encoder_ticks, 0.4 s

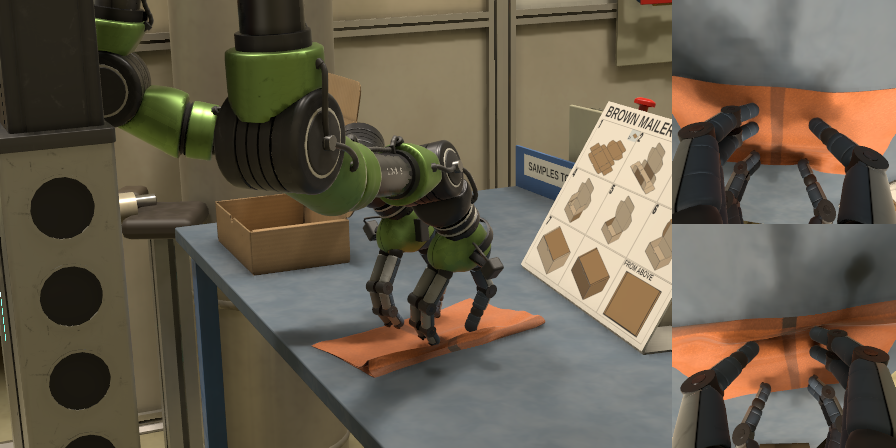R joints -39 -6 85 -15 -43 -142, 393 31 27, -6 14 -99, -98 -20 4, 56, tips 0 -37 146, 12 36 147, -12 36 147. L joints -22 -18 96 -20 -43 -132, 376 110 26, -1 -16 -99, 98 21 -4, 55, tips 0 37 145, 12 -35 146, -12 -36 146. Torso joints 784. Base. Camera -264 -1239 536, 35 90 -25, 93 -37 -4
1608,1982,3020,1875,1559,434,56,0,-37,146,12,36,147,-12,36,147,1802,1839,3145,1815,1553,544,55,0,37,145,12,-35,146,-12,-36,146,784,0,0,2048

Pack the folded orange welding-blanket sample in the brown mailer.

1606,1983,3011,1872,1568,435,55,0,-36,146,12,36,147,-12,36,147,1803,1838,3142,1814,1558,545,55,0,37,145,12,-35,146,-12,-36,147,784,0,0,2048
